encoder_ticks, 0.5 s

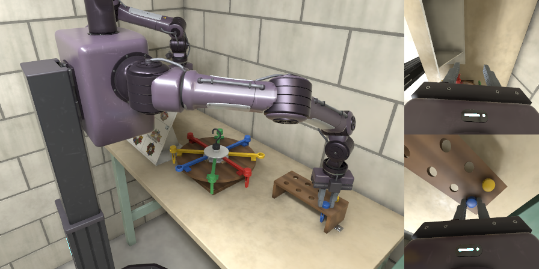R joints 89 45 -123 59 -59 16 60, 557 -425 92, 0 0 -100, 75 -66 0, 24. L joints 130 56 -138 103 -72 18 -139, 473 339 271, 0 0 -100, 100 0 0, 56. Torso joints 844. Base. Camera -182 -817 743, 49 73 -47, 83 -56 -1
3060,2564,644,2721,1376,2230,2730,24,3532,2683,476,3223,1228,2249,465,56,844,0,0,2048

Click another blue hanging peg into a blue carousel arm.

3156,2611,663,2795,1281,2217,2723,0,3532,2684,476,3223,1228,2249,465,56,844,0,0,2048
